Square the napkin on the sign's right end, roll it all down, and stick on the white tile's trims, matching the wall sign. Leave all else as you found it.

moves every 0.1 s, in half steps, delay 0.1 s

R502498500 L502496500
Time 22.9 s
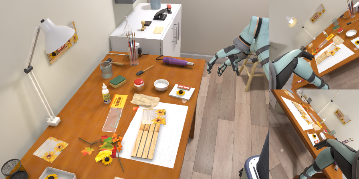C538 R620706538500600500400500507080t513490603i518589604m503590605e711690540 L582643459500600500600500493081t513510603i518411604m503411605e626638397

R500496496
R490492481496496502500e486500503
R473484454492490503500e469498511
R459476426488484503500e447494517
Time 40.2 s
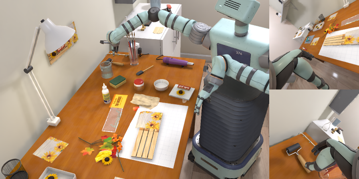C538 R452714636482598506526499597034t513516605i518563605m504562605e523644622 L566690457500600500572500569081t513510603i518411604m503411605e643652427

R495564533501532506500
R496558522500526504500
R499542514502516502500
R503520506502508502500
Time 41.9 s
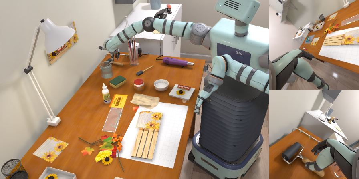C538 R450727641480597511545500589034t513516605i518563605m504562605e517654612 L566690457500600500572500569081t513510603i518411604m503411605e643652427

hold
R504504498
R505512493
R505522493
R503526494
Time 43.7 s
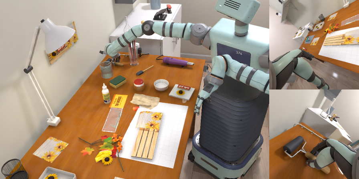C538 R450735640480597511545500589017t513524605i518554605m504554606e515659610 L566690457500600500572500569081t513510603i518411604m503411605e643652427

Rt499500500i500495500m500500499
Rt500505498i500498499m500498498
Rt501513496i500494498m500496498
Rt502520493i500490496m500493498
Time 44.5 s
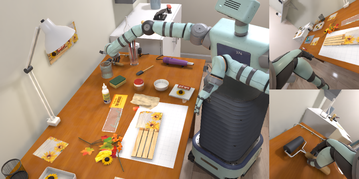C538 R450734640480597511545499589012t513527604i517552605m503552605e516657611 L566690457500600500572500569081t513510603i518411604m503411605e643652427

R504464500
R504466500
R504474500
R504484500
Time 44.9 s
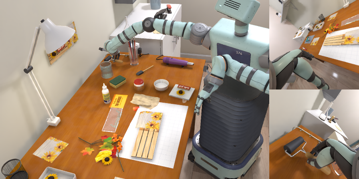C538 R450728640480597510545500589012t513527604i518552605m503552605e517654613 L566690457500600500572500569081t513510603i518411604m503411605e643652427

hold
hold
R504482496498496500500
R505464491498492498500
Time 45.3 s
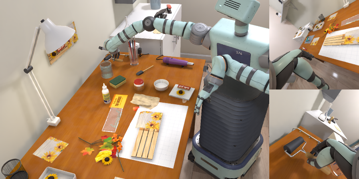C538 R450727640480598510545500589012t513527604i518552605m503552605e517653614 L566690457500600500572500569081t513510603i518411604m503411605e643652427

R508440481499484494500
R509422469499478492500
R510418457497472488500
R511424449497468486500
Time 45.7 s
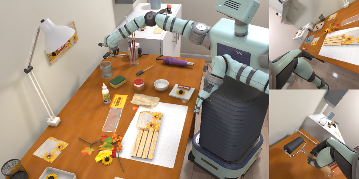C538 R452714635484598506532499595012t514527604i518552605m503552605e522645620 L566690457500600500572500569081t513510603i518411604m503411605e643652427

R510438441499466486500
R512452437499466486500
R512464433501466486500t501519493i499487495
R511472431501466486500
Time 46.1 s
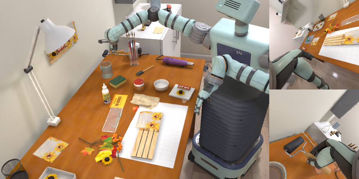C538 R454702621493600502507498600012t514527604i518552605m503552605e524642622 L566690457501600500572500569081t513510603i518411604m503411605e643652427

R515478428501466486500
R519482428501466486500
R523486423501466486500
R526488421503466486500
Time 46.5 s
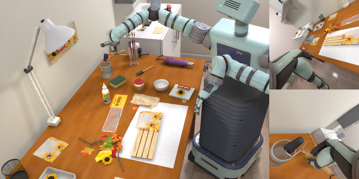C538 R457699606503600503480497598012t513527604i517552605m503552605e524640620 L566690457500600500572500569081t513510603i518411604m503411605e643652427

R534492418505466485500
R540496416505466487500
R546502413505466487500e487486465
R554506410507466487500
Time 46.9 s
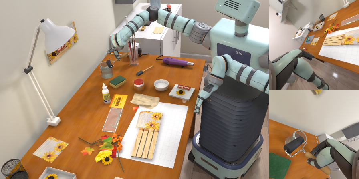C538 R465698588512599509455497589012t513527604i517552605m503552605e521638615 L566690457500600500572500569081t513510603i518411604m503411605e643652427

R558506410509466487500
R558508410509468487500
R558508410507468489500
R560510410507466489500
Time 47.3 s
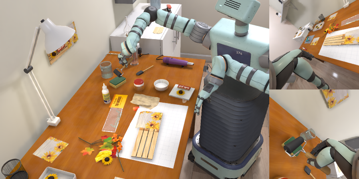C538 R477701568517596520433496574012t513527604i517552605m503552605e518636605 L566690457500600500572500569081t513510603i518411604m503411605e643652427

R564512409507466489500
R566514409509468489500
R566516409509470491500
R568520411507472491500
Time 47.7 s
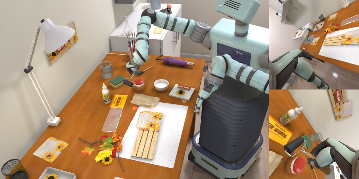C538 R491705549518593532416497555012t513527604i517552605m503552605e515634588 L566690457500600500572500569081t513510603i518411604m503411605e643652427

R568522415507474493500
R570526417508474495500t500519493
R572526417508476495500
R571528421508476495500
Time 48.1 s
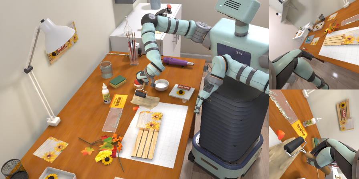C538 R506711530514590541407498536012t513527604i517552605m503552605e517635566 L566690457500600500572500569081t513510603i518411604m503411605e643652427

R567526425508478497500e527514401
R560522434508480497500e530514413
R544514452504484498500
R527508471502490498500
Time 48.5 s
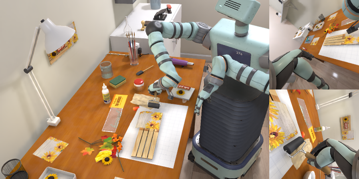C538 R519716515509587549402498520012t513527604i517551605m503552605e523637548 L567690457500600500572500569081t513510603i518411604m503411605e642652427

R513502489
hold
hold
hold
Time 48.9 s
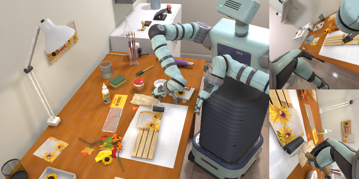C538 R522717512508586550402499518012t513527604i517551605m503552605e524638546 L567690457500600500572500569081t513510603i518411604m503411605e643652427

hold
R500498502
R498498504
hold
hold
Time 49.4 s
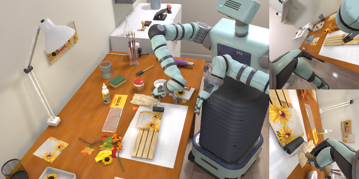C538 R521718512508586550402499518012t513527604i517551605m503552605e523638547 L567690457500600500572500569081t513510603i518411604m503411605e643652427

hold
R502506502498502498500
R502516504
R502518504496502498500
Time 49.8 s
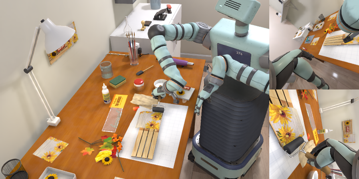C538 R521720513509587549402500519012t513527604i517551605m503552605e523640547 L567690457500600500572500569081t513510603i518411604m503411605e643652427

R502516502496502498500
R499508494
R498502480
R493498465
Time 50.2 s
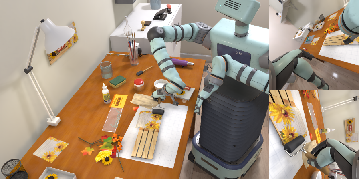C538 R521723510510587547402501519012t513527604i517551605m503552605e523642545 L567690457500600500572500569081t513510603i518411604m503411605e643652427

R489498451
R487498445
R486496443e517534464
R486496443
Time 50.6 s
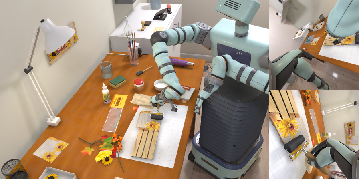C538 R518723498511587548402501520012t513527604i517551605m503552605e527647538 L567690457500600500572500569081t513510603i518411604m503411605e643652427

R487498445
R487496445
R487496447
R490498459
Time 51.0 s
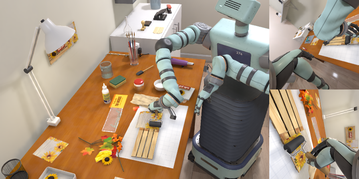C538 R515723486511587548402501520012t512527604i517551605m503552605e533653530 L567690457500600500572500569081t513510603i518411604m503411605e643652427

R493498475
R500496500
R508496523
R512496543
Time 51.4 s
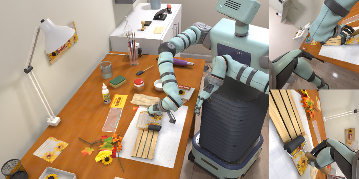C538 R515723484510587547402501519012t512527604i517551605m503552605e533654529 L567690457500600500572500569081t513510603i518411604m503411605e643652427

R514496557
R516496563
R518496563
R516496563
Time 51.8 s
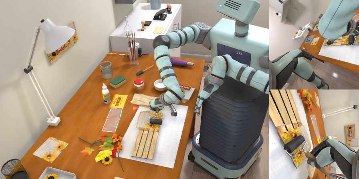C538 R518723497510588547402501519012t512527604i517551605m503552605e527647537 L567690457500600500572500569081t513510603i518411604m503411605e643652427

R516496563
R518496565e478490538
R516496561
R513496549
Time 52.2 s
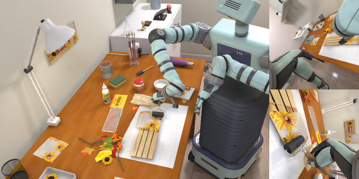C538 R521723510510588547402501519012t512527604i517551605m503552605e522643546 L567690457500600500572500569081t513510603i518411604m503411605e643652427

R509494533
R506486516
R501478506
R486474503
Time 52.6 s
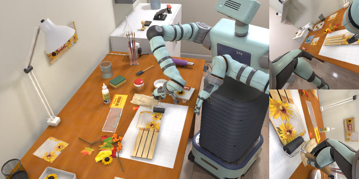C538 R522720515510588547402501519012t512527604i517551605m503552605e522640549 L566690457500600500572500569081t513510603i518411604m503411605e643652427

R470476505
R452484507
R442494508
R456506506500500500500
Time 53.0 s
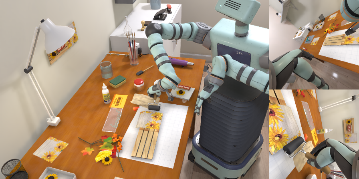C538 R512718516511587547402501520012t512527604i517551605m503552605e519640554 L567690457500600500572500569081t513510603i518411604m503411605e643652427

R476516504
R490520503
R500516500
R504508502
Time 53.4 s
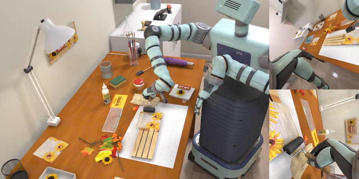C538 R509722516511587548402501520012t512527604i517551605m503552605e518644554 L566690457500600500572500569081t513510603i518411604m503411605e643652427

R502500502
hold
hold
R499496490
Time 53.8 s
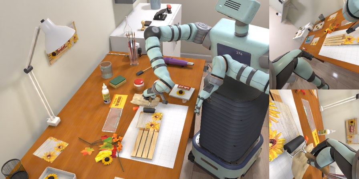C538 R509723516511587547402501520012t512527604i517551605m503552605e518644554 L566690457500600500572500569081t513510603i518411604m503411605e643652427

R496496478
R492498463
R489498451e511530465
R487498445e516532456
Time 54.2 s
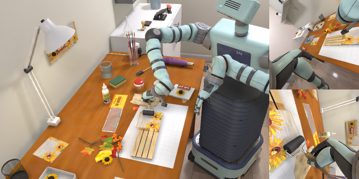C538 R507723508511587548402501520012t512527604i517551605m503552605e520647549 L567690457500600500572500569081t513510603i518411604m503411605e643652427

R487498445e520530454
R486496443
R487496445
R487496445
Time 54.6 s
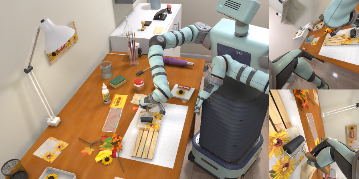C538 R503723495511587548402502520012t512527604i517551605m503552605e525652539 L567690457500600500572500569081t513510603i518411604m503411605e643652427

R489496447t503519493i500487495m501492497
R492498459
R494498477
R500496500
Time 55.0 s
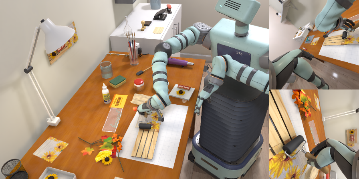C538 R501723486511587548402502520012t513526604i518551605m504552606e531658531 L567690457500600500572500569081t513510603i518411604m503411605e643652427

R506496523
R512496545
R516496557
R516496563
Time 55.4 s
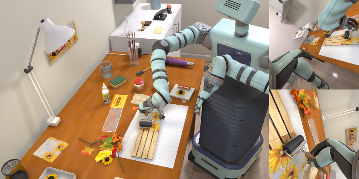C538 R503723494510588547402501519012t513526604i518551605m504552606e526653538 L567690457500600500572500569081t513510603i518411604m503411605e643652427

R516496565
R518494563
R518496563
R518496563
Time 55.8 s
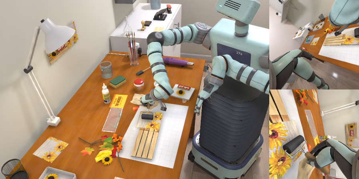C538 R507723507510588547402501519012t513526604i518551605m504552606e520647548 L567690457500600500572500569081t513510603i518411604m503411605e643652427

R516496561
R513496547e487498531
R509496533
R506498518
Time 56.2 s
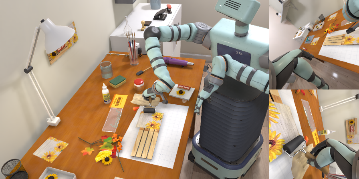C538 R509723517510588547402501519012t513526604i518551605m504552606e517644556 L566690457500600500572500569081t513510603i518411604m503411605e643652427

hold
hold
hold
R502496502
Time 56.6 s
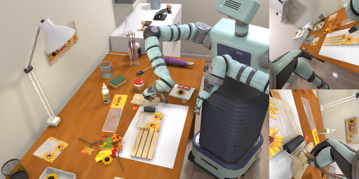C538 R509723518511587547402501519012t513526604i518551605m504552606e517644556 L566690457500600500572500569081t513510603i518411604m503411605e643652427

R502494502
R502484502
R502472502
R502466500
